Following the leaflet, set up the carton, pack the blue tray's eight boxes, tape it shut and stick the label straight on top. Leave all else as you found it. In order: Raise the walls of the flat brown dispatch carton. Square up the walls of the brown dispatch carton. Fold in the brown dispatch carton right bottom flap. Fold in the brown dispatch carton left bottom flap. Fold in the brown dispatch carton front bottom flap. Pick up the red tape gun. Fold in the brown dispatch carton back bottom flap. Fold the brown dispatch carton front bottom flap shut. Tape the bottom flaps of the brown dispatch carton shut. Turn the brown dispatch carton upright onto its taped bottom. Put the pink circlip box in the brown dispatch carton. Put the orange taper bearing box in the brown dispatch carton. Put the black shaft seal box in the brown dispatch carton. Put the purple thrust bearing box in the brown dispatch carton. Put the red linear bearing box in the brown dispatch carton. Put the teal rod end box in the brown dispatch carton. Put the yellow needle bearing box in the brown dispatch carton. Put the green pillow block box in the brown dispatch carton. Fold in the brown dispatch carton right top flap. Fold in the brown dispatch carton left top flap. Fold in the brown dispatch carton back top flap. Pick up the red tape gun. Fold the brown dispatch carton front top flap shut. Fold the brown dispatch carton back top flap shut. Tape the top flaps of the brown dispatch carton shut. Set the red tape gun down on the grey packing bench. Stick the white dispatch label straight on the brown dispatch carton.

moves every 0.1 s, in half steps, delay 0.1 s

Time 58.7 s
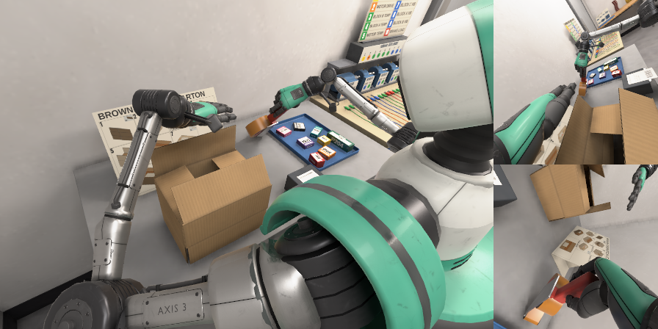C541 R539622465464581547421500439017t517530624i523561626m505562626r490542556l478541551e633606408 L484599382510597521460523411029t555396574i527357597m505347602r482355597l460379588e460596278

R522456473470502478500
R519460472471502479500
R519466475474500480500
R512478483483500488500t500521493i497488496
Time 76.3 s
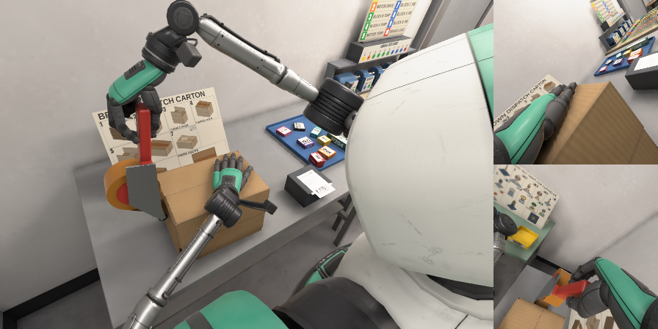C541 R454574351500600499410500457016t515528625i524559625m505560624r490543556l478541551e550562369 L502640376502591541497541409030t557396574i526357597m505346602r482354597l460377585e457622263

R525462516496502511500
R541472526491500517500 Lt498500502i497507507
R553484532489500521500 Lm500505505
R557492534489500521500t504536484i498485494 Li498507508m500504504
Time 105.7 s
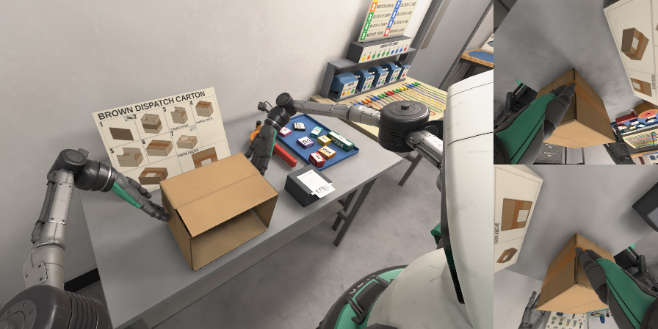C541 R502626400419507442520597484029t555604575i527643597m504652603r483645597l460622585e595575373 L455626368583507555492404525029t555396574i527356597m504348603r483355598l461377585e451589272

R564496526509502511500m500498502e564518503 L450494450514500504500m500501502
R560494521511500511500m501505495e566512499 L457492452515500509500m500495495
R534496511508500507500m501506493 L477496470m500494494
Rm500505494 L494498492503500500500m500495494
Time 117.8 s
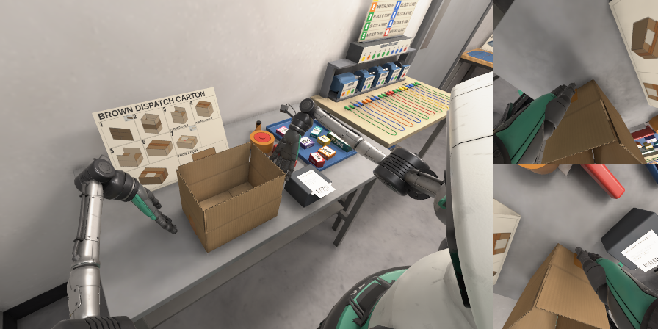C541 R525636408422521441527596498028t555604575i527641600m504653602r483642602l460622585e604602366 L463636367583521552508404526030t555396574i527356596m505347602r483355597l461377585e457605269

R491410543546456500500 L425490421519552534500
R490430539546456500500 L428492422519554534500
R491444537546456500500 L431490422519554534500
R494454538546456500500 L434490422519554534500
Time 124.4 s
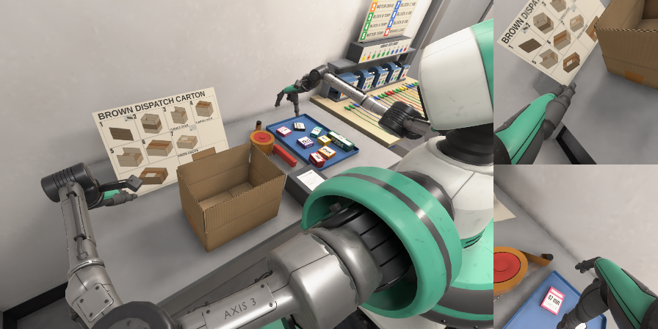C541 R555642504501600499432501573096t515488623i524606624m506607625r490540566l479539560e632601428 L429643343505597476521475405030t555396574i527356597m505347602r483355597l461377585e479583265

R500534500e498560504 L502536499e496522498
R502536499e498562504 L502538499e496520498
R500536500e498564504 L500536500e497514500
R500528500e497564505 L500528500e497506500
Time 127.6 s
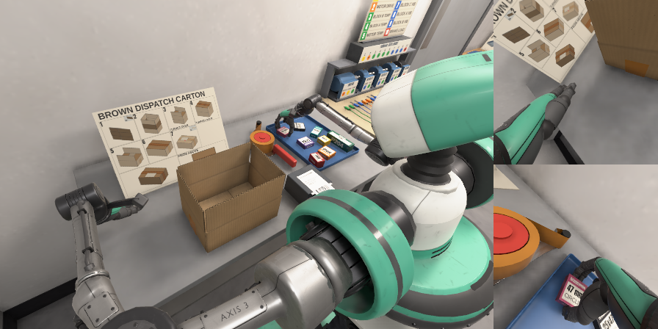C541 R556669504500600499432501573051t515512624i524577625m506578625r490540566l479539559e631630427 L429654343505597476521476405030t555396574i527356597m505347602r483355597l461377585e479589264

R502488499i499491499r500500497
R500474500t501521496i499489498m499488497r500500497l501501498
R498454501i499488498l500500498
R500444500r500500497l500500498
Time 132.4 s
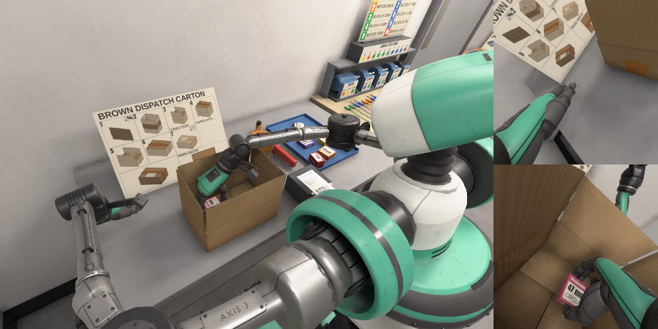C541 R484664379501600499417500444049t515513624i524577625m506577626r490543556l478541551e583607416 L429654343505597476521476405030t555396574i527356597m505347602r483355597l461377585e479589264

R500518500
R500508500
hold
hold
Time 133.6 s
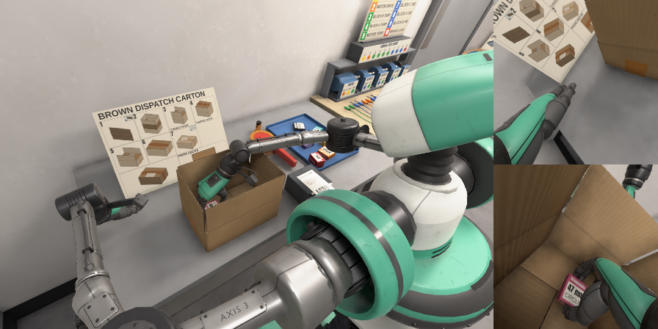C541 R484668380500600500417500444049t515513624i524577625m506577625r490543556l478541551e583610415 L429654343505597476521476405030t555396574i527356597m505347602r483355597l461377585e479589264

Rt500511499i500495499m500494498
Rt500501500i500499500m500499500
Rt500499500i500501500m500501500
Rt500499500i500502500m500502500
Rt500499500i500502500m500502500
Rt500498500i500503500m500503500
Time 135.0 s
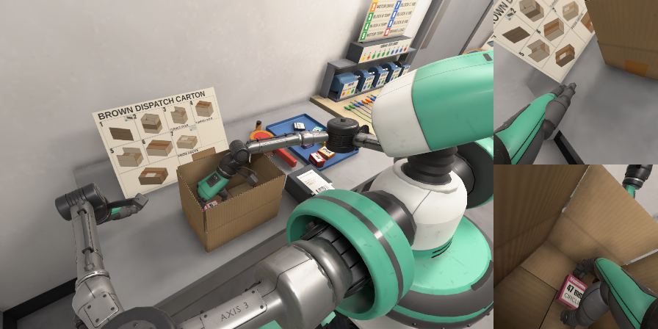C541 R484668380501600499417500444070t515504624i524589625m507589625r490541564l478540558e583610415 L429654343505597476521476405030t555396574i527356597m505347602r483355597l461377585e479589264

R500372500
R500360500e497418512
R500360500e495406507
R500360500e493402498
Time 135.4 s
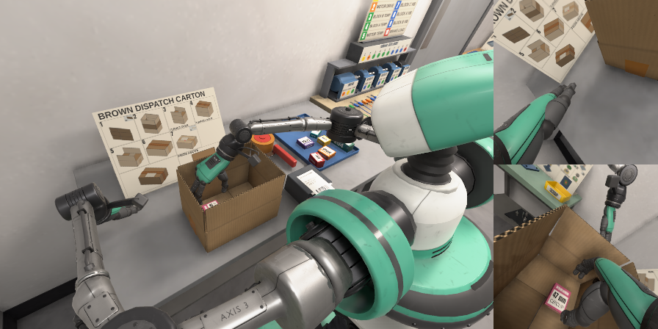C541 R484646380500600500417500444071t515504624i524589625m507590625r490541566l478539559e583599418 L429654343505597476521476405030t555396574i527356597m505347602r483355597l461377585e479589264

R511368507500502500500t500499500i500501500m500501500e507418502
R527378522500506500500e527436515
R557408544499512498500e554454536
R585450566498518497500e585470556
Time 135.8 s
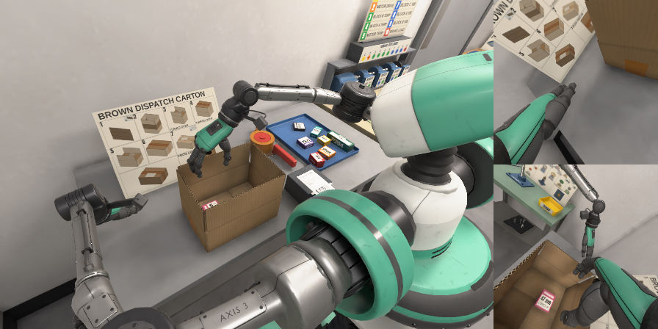C541 R486619382500600500416500446072t515503624i524590625m507590625r490541566l478539559e585582419 L429654342505597476521476405030t555396574i527356597m505347602r483355597l461377585e479589264

R604482581498522497500
R612498585499524498500
R612500585500524497500
R611502583499522496500e621506534
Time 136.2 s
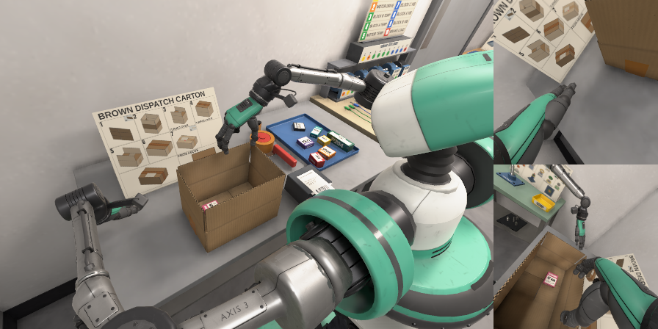C541 R506612397501600499409500458072t515503624i524590625m507590625r490541566l478539559e607579431 L429654343505597476521476405030t555396574i527356597m505347602r483355597l461377585e479589264

R610504584499524496500e624502522
R610510584499528496500e624508512
R611520583499532496500e621516502
R610534581496536495500e621522492
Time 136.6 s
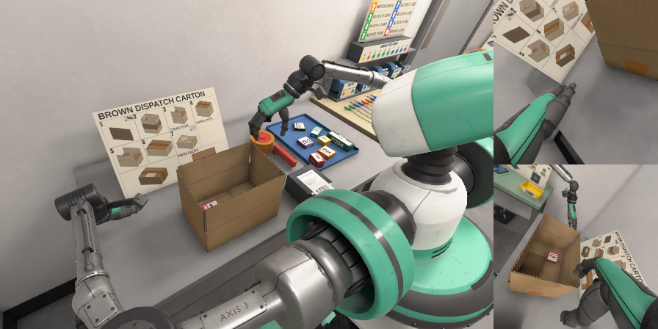C541 R529612414502600499403501476072t515503624i524590625m507590625r490541566l478539559e632580436 L429654343505597476521476405030t555396574i527356597m505347602r483355597l461377585e479589264

R607542581496542495500e618522481
R604552581496546495500e613524472
R602556578498548497500
R601556576498548497500 L500498500
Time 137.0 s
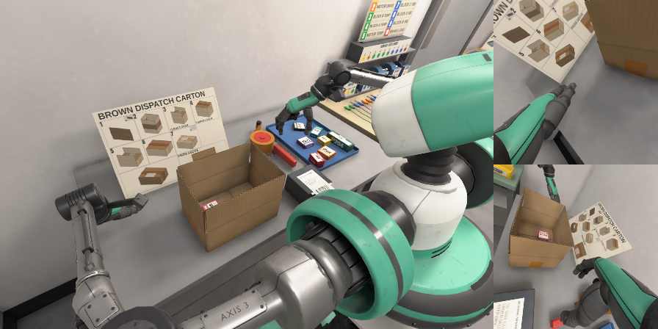C541 R551620431503600495400503505072t515503624i524590625m507590625r490541566l478539559e657584433 L429654343505597476521476405030t555396574i527356597m505347602r483355597l461377585e479589264

R602556575496548495500
R601554576496548495500
R602554578498548497500
R602554578498548497500
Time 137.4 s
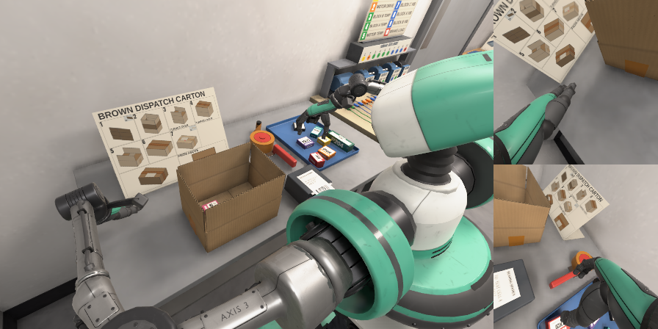C541 R572632447502600492408505539072t515503624i524590625m507590625r490541566l478539559e676590423 L429654343505597476521476405030t555396574i527356597m505347602r483355597l461377585e479589264

R598560573498546497500
R592570568499542496500
R573572554500534497500
R544564534499520498500
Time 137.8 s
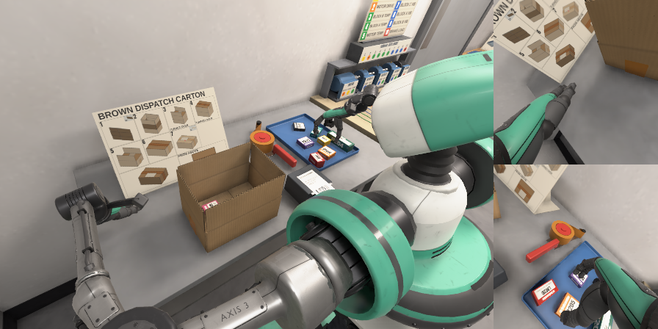C541 R593645462501599489426508567072t515503624i524590625m507590625r490541566l478539559e687592414 L429654343505597476521476405030t555396574i527356597m505347602r483355597l461377585e479589264

R520544515
R505518503502502499500
hold
hold
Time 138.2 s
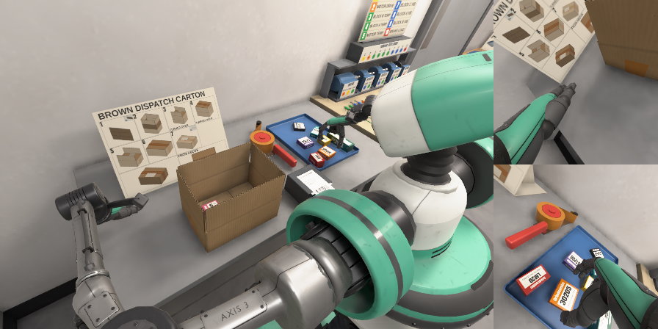C541 R599654467501599488433509573072t515503624i524590625m507590625r490541566l478539559e688593412 L429654343505597476521476405030t555396574i527356597m505347602r483355597l461377585e479589264

hold
R502532503
R504562505500502500500
R504566505
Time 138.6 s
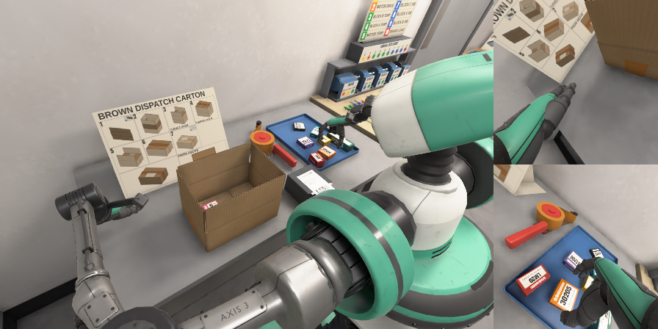C541 R599656467501599489433509574072t515503624i524590625m507590625r490541566l478539559e688593412 L429654342505597476521476405030t555396574i527356597m505347602r483355597l461377585e479589264

R501548502
R500528500
R499514498
hold
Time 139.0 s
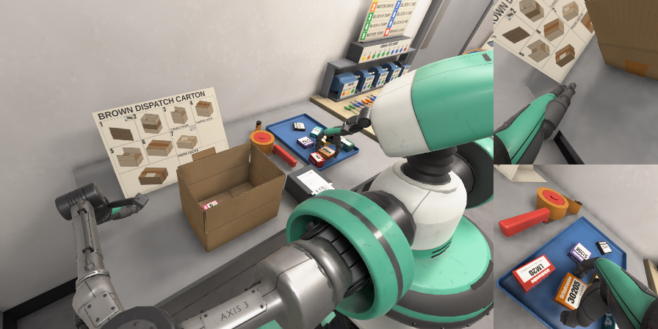C541 R599667467501599489433509574072t515503624i524590625m507590625r490541566l478539559e687595414 L429654343505597476521476405030t555396574i527356597m505347602r483355597l461377585e479589264

R502502499
hold
Rt500506500i500494500m500495500
hold
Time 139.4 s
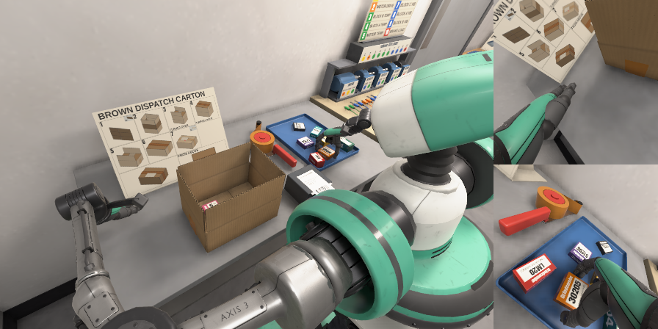C541 R599668467501599489433508574072t515503624i524590625m507591625r490541566l478539559e687595414 L429654343505597476521476405030t555396574i527356597m505347602r483355597l461377585e479589264

R500500500i500494500m500495500
Rt500505500i500494500m500495500
Rt500505500i500495500m500495500
Rt500505500i500495500m500495500
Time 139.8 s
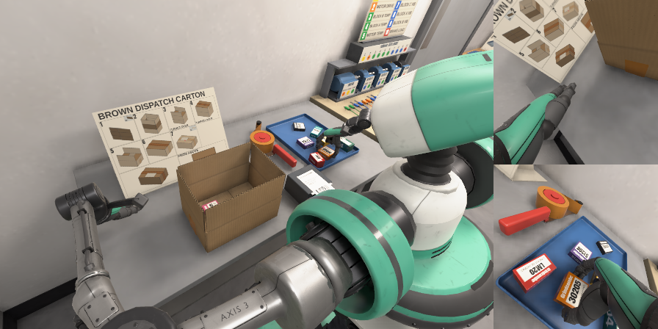C541 R599668467501599489433509574059t515509624i524583625m507585625r490541566l478539559e687595414 L429654343505597476521476405030t555396574i527356597m505347602r483355597l461377585e479589264

Rt500499500i500500501m500495500
Rt500503500i500499500m500499500
Rt501511499i499495499m500496499r500500499l500500499
Rt501520498i499491499m499493498r500500497l501500497
R500492500t501522497i499490499m499491498
R500482500t501522497i499489499m500490498r500500497l501501497
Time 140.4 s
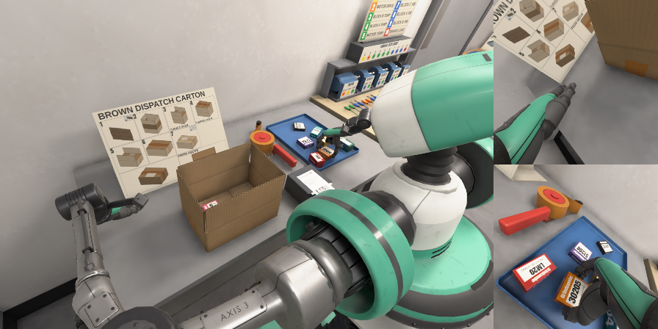C541 R599668467501599489433509574054t515512624i524581625m506581625r490541564l479539558e687595414 L429654343505597476521476405030t555396574i527356597m505347602r483355597l461377585e479589264

R500464500i499488499m500489498r500500497
R500446500l500500498
R500448500r500500497l500500498
R500470500
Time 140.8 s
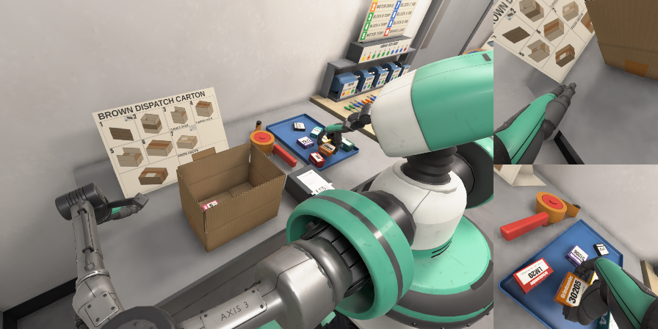C541 R599662467501599489433509574053t515512624i523580625m506580625r490541561l479540555e688594413 L429654343505597476521476405030t555396574i527356597m505347602r483355597l461377585e479589264

Rr500501497l500501498
hold
hold
R482450486500492500500r499501499l500501499
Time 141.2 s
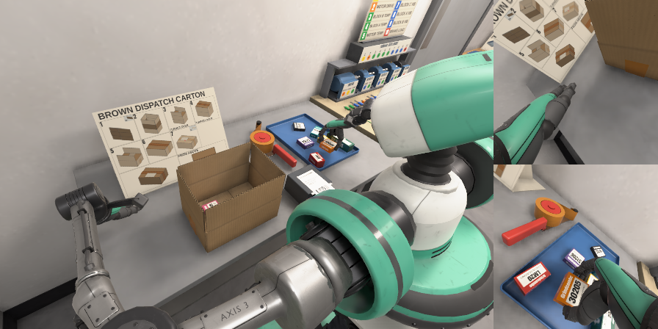C541 R599658467501599489433509574053t515512624i523580625m506580625r491541558l479541552e688594412 L429654343505597476521476405030t555396574i527356597m505347602r483355597l461377585e479589264

R461404470499482498500
R435396449499468498500
R418420435498458497500r500501499
R405434425498452494500
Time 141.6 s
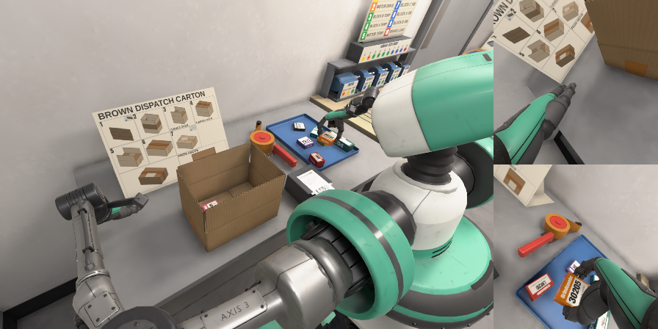C541 R592644462503599489425509565053t515512624i523580625m506580625r490542557l478542551e686592415 L429653343504597476521476405030t555396574i527356597m505347602r483355597l461377585e479589264

R403442421498450494500
R403444421498448497500e424486555
R403446421498448497500e414480552
R403444421499450496500e400482551
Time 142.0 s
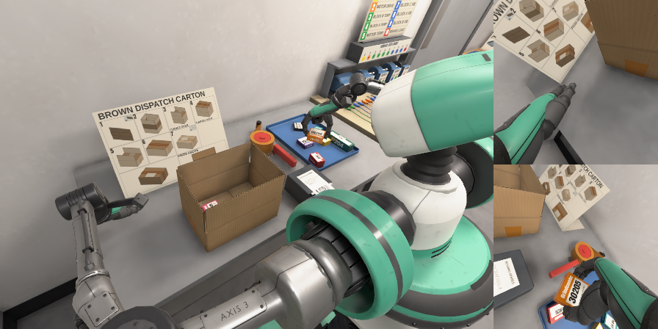C541 R572631446510599490407513535053t515512624i523580625m506580625r490543556l478542551e673591426 L429654343505597476521476405030t555396574i527356597m505347602r483355597l461377585e479589264

R401446420499450496500e392480544
R403448421498450497500e388476535
R403446421498450497500
R403454419498452497500
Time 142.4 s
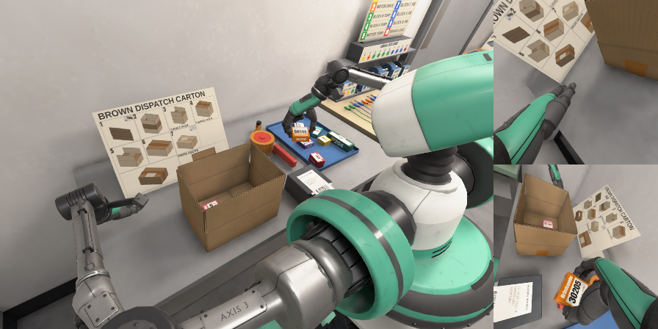C541 R552620430517598494401516499053t515512624i523580625m506580625r490543556l478542551e650586435 L429654343504597476521476405030t555396574i527356597m505347602r483355597l461377585e479589264

R400462415500456497500
R398476415500462497500e373480491
R396486414500468497500e373480478
R396494414500472500500e377484467
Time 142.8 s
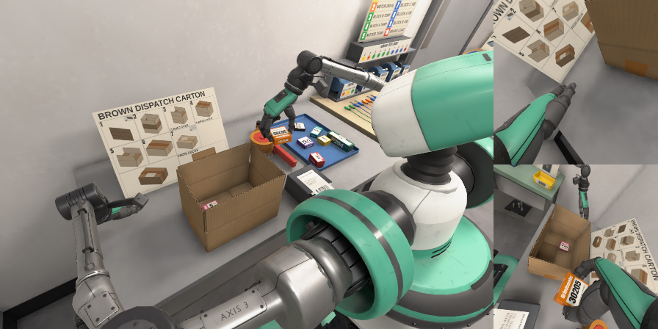C541 R529612410521598500409520464053t515512624i523580625m506580625r490543556l478542551e616581435 L429654343505597476521476405030t555396574i527356597m505347602r483355597l461377585e479589264

R398502415501472502500e381490456
R405528422500476500500e393504452
R420558433500480500500
R452596462501488502500
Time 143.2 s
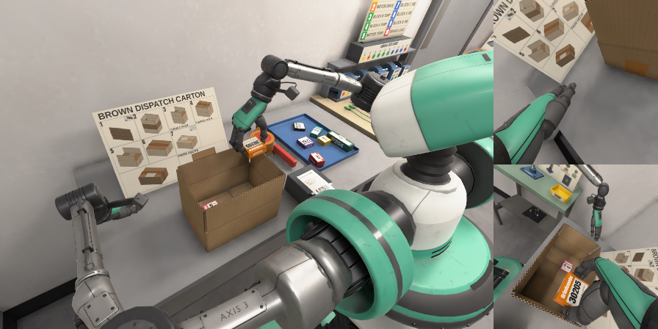C541 R510614395522597504417521449053t515512624i523580625m506580625r490543556l478542551e598580428 L429653343504597476521476405030t555396574i527356597m505347602r483355597l461377585e479588264

R483622488
R501636502e509560511
R505636503e512558509
R504634502e507560502
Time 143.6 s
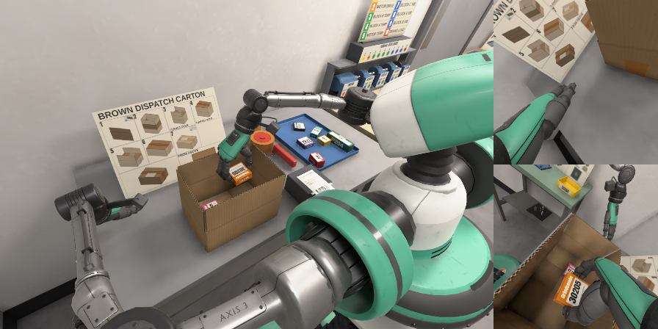C541 R504637390522597505420521444053t515512624i523580625m506580625r490543556l478542551e592591425 L429654343505597476521476405030t555396574i527356597m505347602r483355597l461377585e479589264

R502628499e502560496
R502596499e501544494
R502556499
R501526502
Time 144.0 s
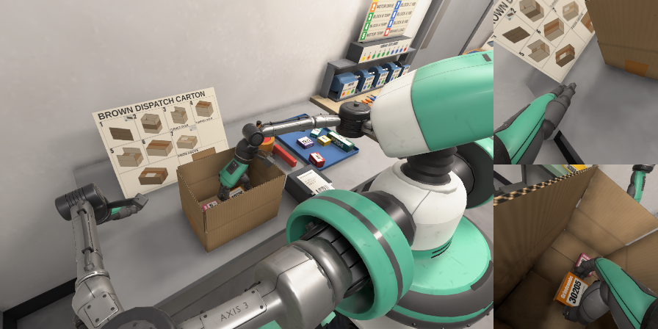C541 R504663390522597505419521445053t515512624i523580625m506580625r490543556l478542551e592602425 L429654343505597476521476405030t555396574i527356597m505347602r483355597l461377585e479589264

R502514499500500500500
hold
hold
hold
